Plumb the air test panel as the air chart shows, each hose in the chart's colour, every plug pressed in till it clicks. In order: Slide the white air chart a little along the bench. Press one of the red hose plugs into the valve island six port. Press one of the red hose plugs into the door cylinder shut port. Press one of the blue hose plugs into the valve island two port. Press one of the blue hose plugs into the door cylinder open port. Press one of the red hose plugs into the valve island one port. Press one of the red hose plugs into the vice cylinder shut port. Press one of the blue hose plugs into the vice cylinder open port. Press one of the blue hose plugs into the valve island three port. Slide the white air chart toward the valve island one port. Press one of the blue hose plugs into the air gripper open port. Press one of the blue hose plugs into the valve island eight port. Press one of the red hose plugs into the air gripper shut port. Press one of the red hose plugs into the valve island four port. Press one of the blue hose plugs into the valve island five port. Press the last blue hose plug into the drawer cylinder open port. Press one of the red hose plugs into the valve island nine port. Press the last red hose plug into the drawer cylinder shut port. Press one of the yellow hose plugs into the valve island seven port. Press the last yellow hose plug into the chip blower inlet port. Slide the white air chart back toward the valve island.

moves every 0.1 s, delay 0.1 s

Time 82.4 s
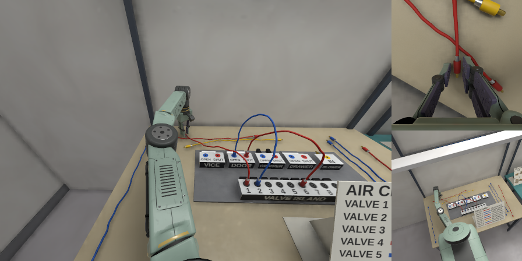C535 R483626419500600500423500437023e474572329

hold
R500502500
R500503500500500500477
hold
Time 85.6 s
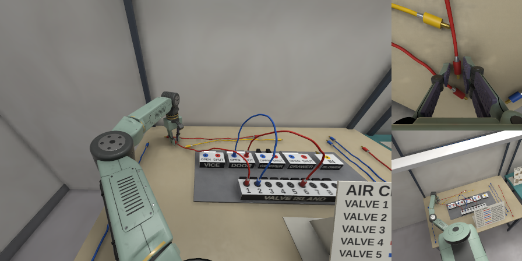C535 R470625402500600500423500437030e447567314

R502485497504500504500
R505488495509500507500
R505490493511500509500
R505491493510500508500
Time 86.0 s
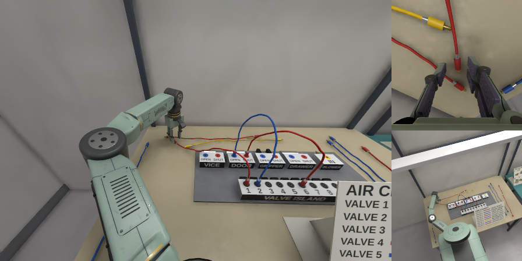C535 R471620400491599511423500437040e443561310

R503495496506500505500
R501498499
hold
hold
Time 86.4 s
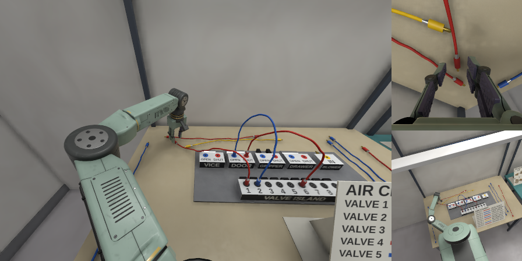C535 R472618399486598516423500437040e442559307

R501503500500497499483
R501507500500495500500
R500512500500494500500
R500514500500495500500
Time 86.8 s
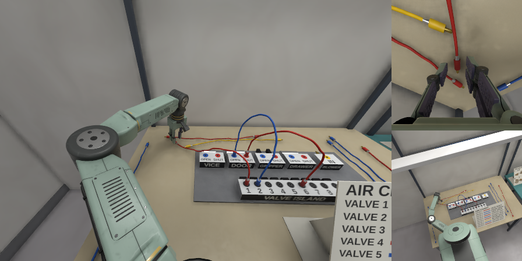C535 R472621399486598516427500432028e442560308

R500514499500497500500
R501513500
R500510500
R500507500
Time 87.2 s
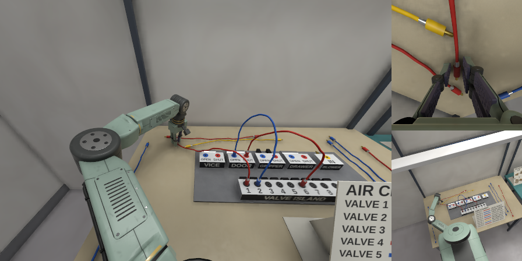C535 R473627399485598515428500430023e442562309

hold
R500503500500500500477
hold
R500502500
hold
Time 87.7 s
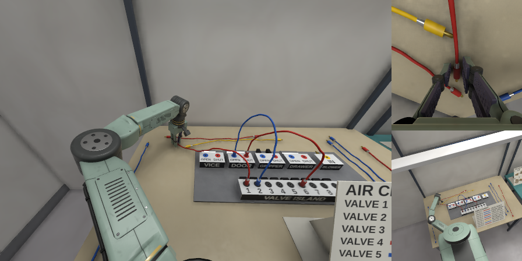C535 R472627399485598515428500430017e442562309

hold
hold
hold
hold
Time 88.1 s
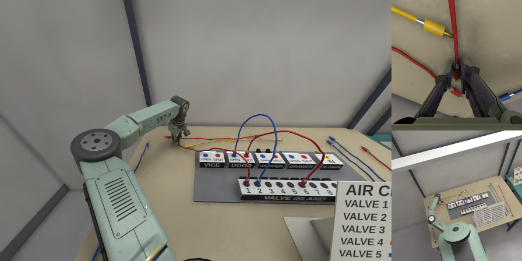C535 R472627399485598515428500430014e442562309

hold
hold
R502486498498499498500
R505470494496498496500
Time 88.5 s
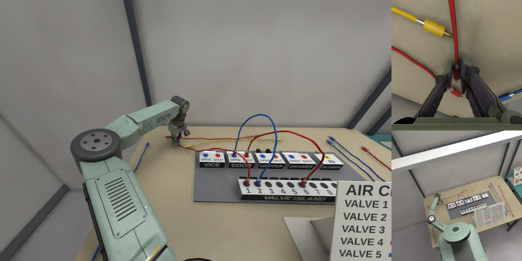C535 R473625398486598514429500430014e442562308

R511457486493497493500
R516453479489496489500
R521453474485494485500
R524456470483493482500
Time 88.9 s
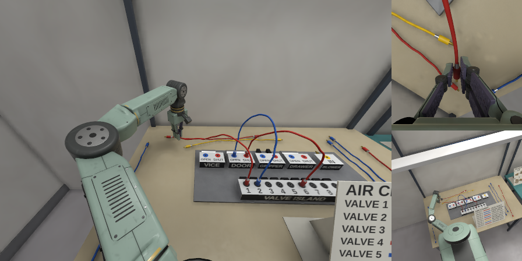C535 R479606391501600500434500425014e444556308

R526458468483492479500
R526461469483491478500e499499499
R525463471483490478500
R526463472484489477500
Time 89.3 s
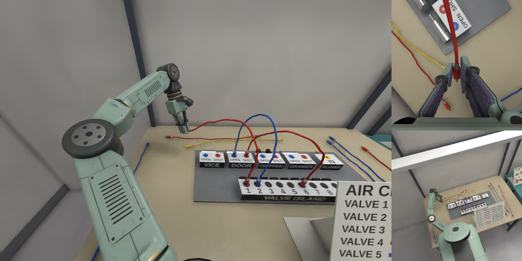C535 R490589378533592479444501417014e444555307

R526464474486489477500
R527464476487487477500
R531464479488485477500e481509484
R533466482490483478500
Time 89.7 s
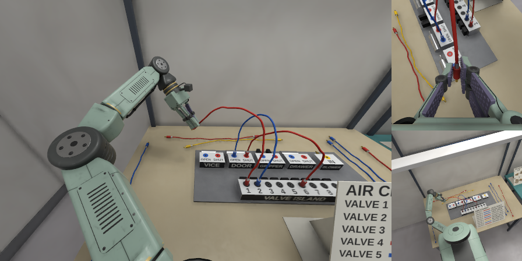C535 R502573367564572474462501408014e437558302

R532477487493481479500
R530489491495478480500
R523507495497477481500
R518523498498476482500e468534460
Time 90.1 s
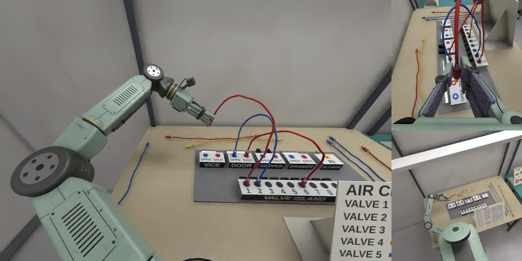C535 R515569363586550492490500400014e425566290

R515537499500476484500
R513545500501476487500
R511547500502479490500
R509547500502482492500
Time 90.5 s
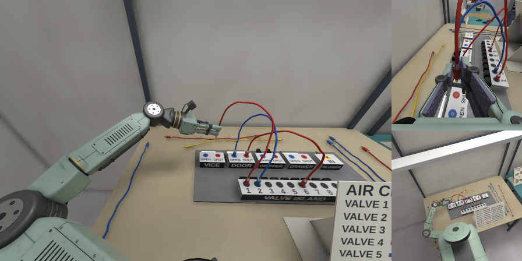C535 R520586363592532522523500403014e416581275

R507543501501486495500
R505539501501490497500
R503532500501494498500
R501523500e499508496
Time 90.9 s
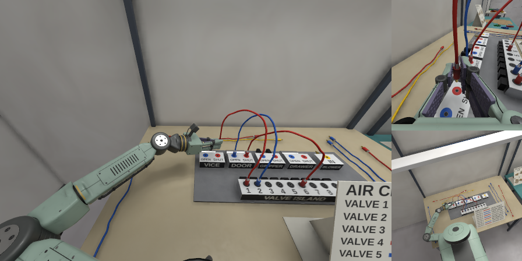C535 R523602364589525537538500408014e414591269

R500513500e500503499
hold
R500501499
hold
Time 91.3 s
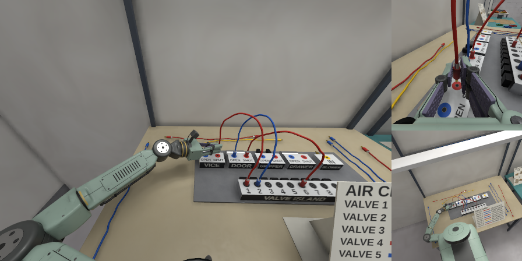C535 R523606364589525537539500408014e414592268

R501500500
hold
hold
R500501500
R500504500500500499500
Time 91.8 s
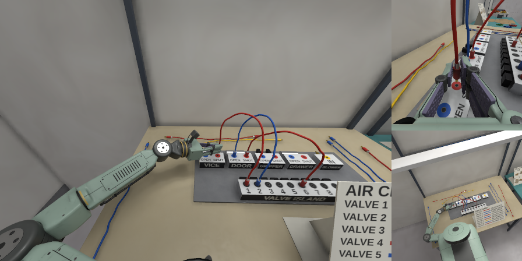C535 R523606364589526537539500408014e414592268

R500507500501500498500
R499508500
R499507500
R500506500
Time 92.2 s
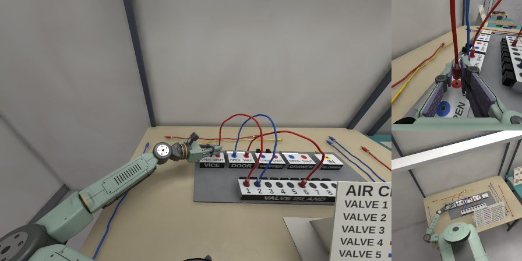C535 R523609364590523537538500408014e414596268

R500506500
R500508500
R500510500
R500513500
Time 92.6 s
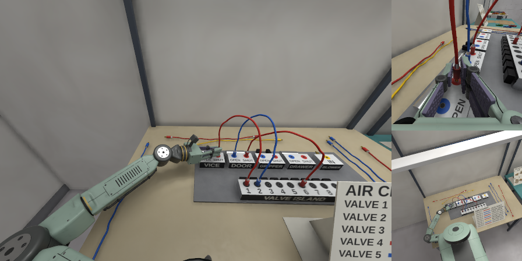C535 R523611364590523538538500408014e414599268

R500514500
R500517500
R501517501
R501516501
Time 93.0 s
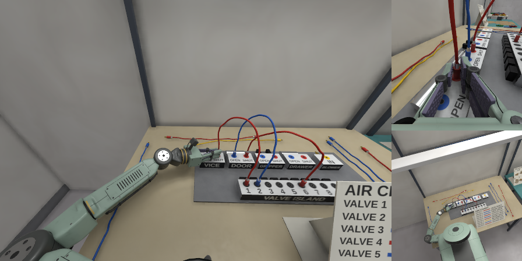C535 R523614364590521538539501408014e415603267

hold
hold
R501506501
R501501501499500504510
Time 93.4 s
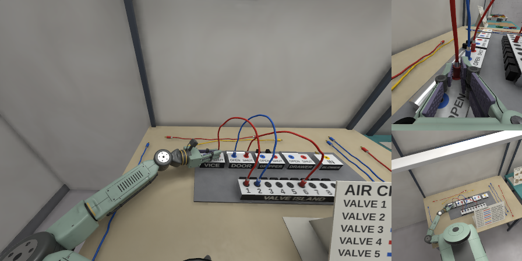C535 R523615364590521538539500408014e415603267

R501500501499500503509
hold
hold
R498499499
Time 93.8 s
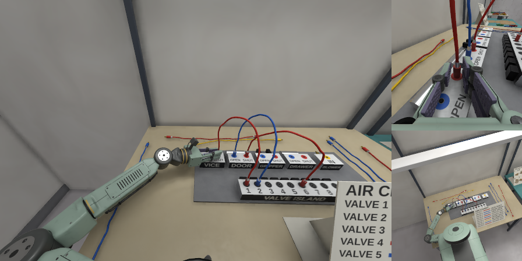C535 R523614364590523538539500408023e415600267

R489495496500501502500
R479491494499503503500
R475488496498507507500
R478486501496511510500
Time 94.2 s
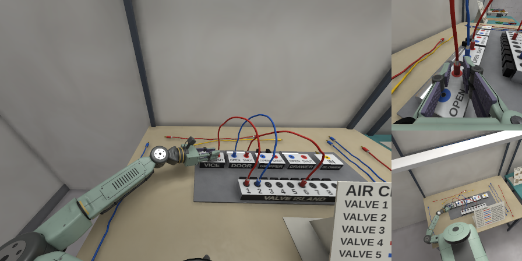C535 R517612362590527535536500407023e413596264

R486486507496513513500
R495489510496513513517
R501493511497512512500
R502495510498511511500
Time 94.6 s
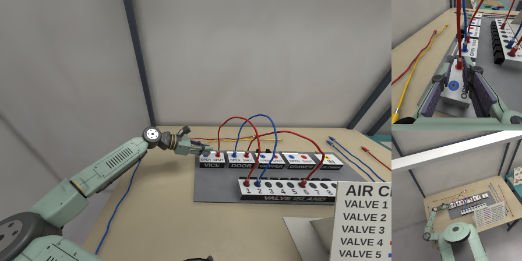C535 R512607365588544517519500402025e416584276

R502496507
R501498502500502502500
hold
hold
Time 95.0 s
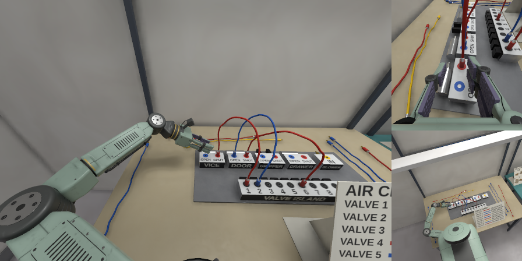C535 R512606367585551509511500401040e418580281

hold
hold
B499502500
B497506500
B494513500
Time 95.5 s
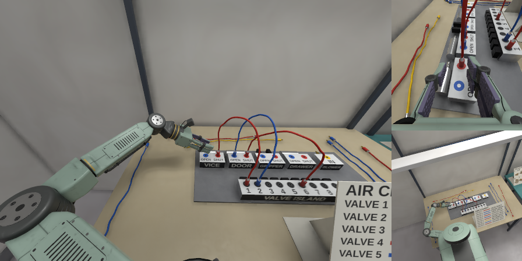C535 R512606367585551509511500401040e418580281

R499500500 B491519500
B489526500
B487531500
B485536500
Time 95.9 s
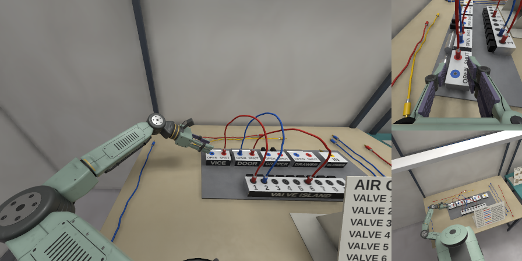C535 R512606367585551509511500401040e418580281

B483538499
B482540499
B481541500
B482542500
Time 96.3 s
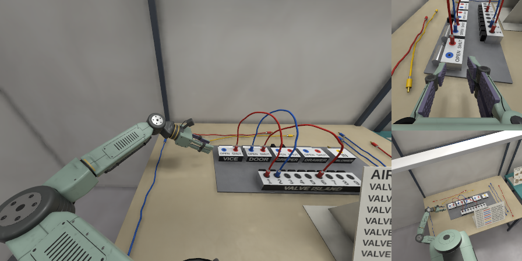C535 R512606367585551509511500401040e418580281

B483540500
B484536500
B486532500
B488528499
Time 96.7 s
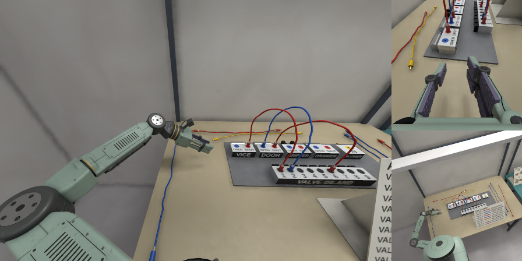C535 R512606367585551509511500401040e418580281

B490522499
B493515500
B496509500
B499504500
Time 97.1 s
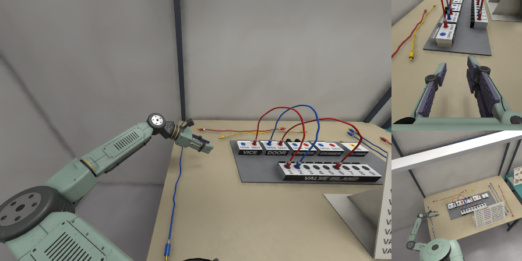C535 R512606367585551509511500401040e419580281

B500505500
B499511500
B497519500
B496526500
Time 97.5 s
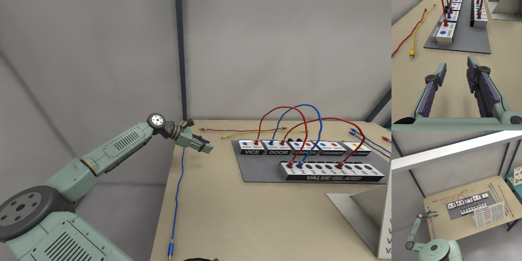C535 R512606367585551509511500401040e418580281

B496532501
B496535501
B496539500
B495540500
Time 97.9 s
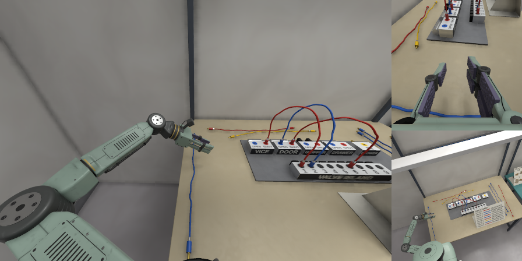C535 R512606367585551509511500401040e418580281

B495540500
B495540500
B496538500
B496535500
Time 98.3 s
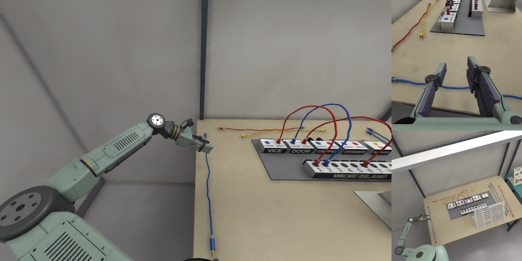C535 R512606367585551509511500401040e418580281

B496531500
B497526500
B498520500
B499513500
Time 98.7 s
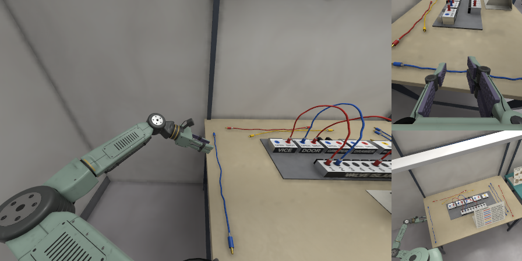C535 R513606367586551509511500401040e419580281

hold
hold
hold
hold
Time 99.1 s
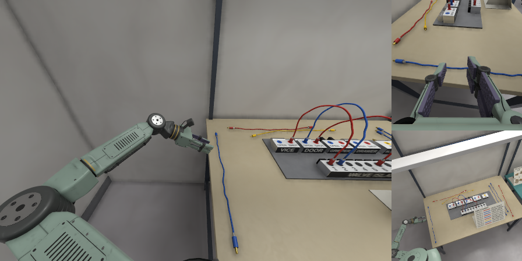C535 R512606367585551509511500401040e418580281

hold
hold
hold
R503498507500506506500
R505495514499513513500
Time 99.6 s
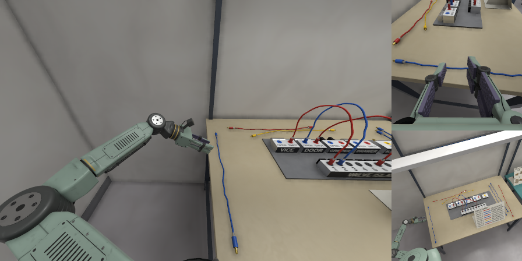C535 R512606367585552508510500400040e420579284

R508494519500517517500
R509495520501518518500
R510496521503519518500
R510496522504521518500
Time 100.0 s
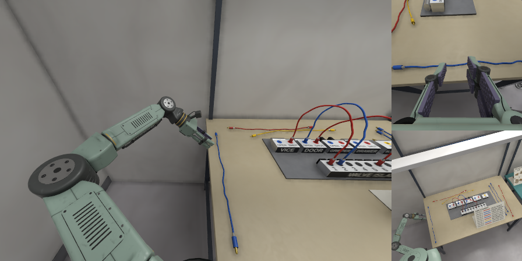C535 R515604375570571489485500401040e435567303

R510497522505521518500
R510498522507522517500
R509500521508522515500
R509501520508523514500
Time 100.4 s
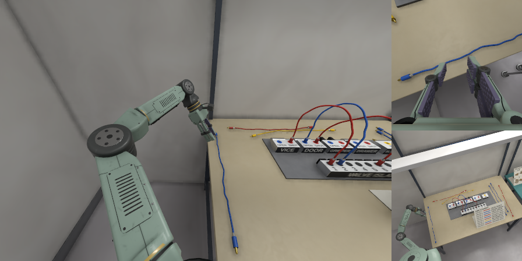C535 R519602384545586477455500411040e456561318

R509502520510523514500
R509503520511523513500
R508502522512523512500
R508503523513523511500
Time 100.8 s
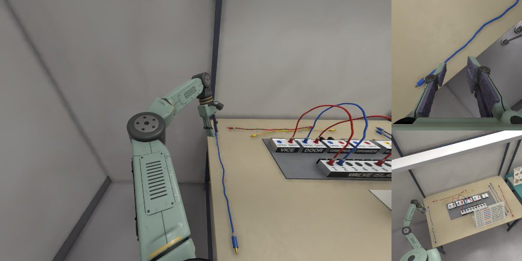C535 R523603392521595478428500431040e474558326

R508504523514523510500
R508504524515523509500
R507503525515522507500
R507504526515523506500e508496500
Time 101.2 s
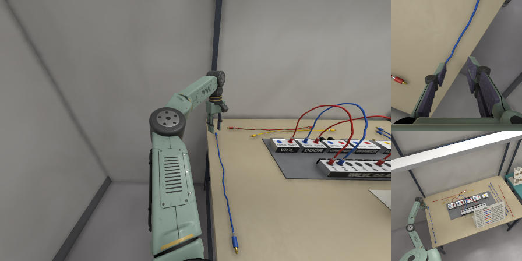C535 R526604402503600494409500459040e482557328

R507506525515521504500e501497499
R506509523513519502500e496500498
R504515520511517501500
R503520516509513501500
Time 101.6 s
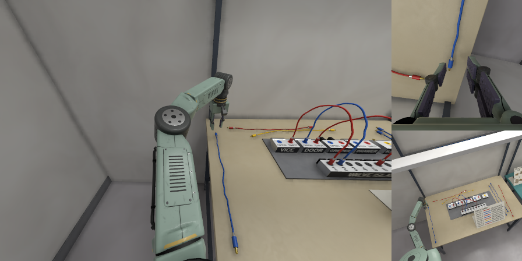C535 R529607412498599513401500488040e483557328

R502522511507508500500
R501520506504504500500
R500512502
R500505500
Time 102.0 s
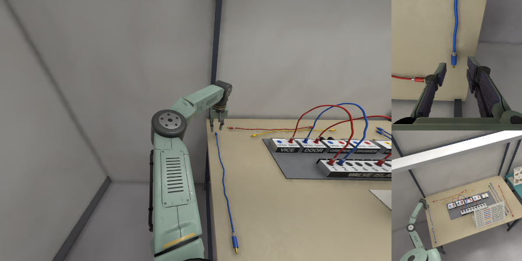C535 R530616416499598521400500498040e480560328

hold
hold
R501505501500501500483
R503511501500502500500
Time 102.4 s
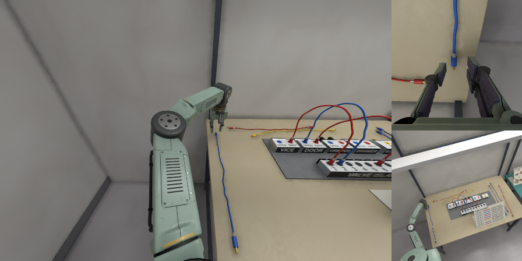C535 R530616416500598521400500499040e480560328

R504517501500503500500
R504520500500503500500
R502519500
R501515500
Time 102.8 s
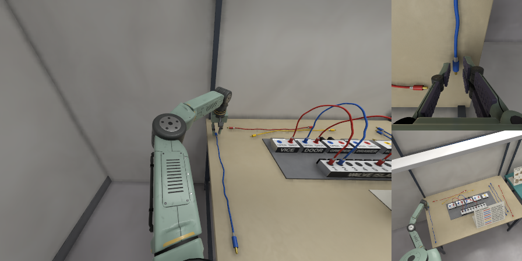C535 R531624416500598521400500503023e480564329

R500509500
R500506500
hold
R500502500
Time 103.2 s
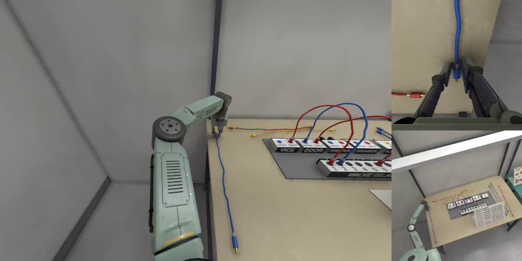C535 R531627417500598521400500502023e479565330

R500502500500500500477
hold
hold
hold
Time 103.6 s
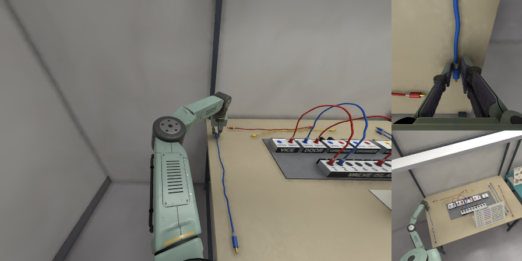C535 R531627417500598521400499502015e479565330

hold
hold
hold
hold
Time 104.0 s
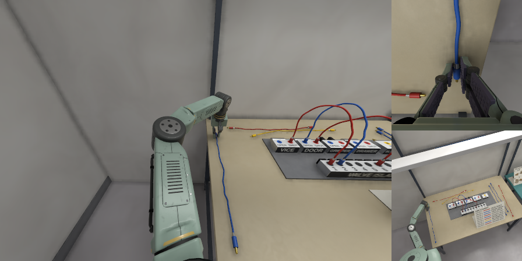C535 R531627417500598521400499502014e479565330

hold
hold
R503486496498499499500
R507473489495496499500
R514470475489491500500
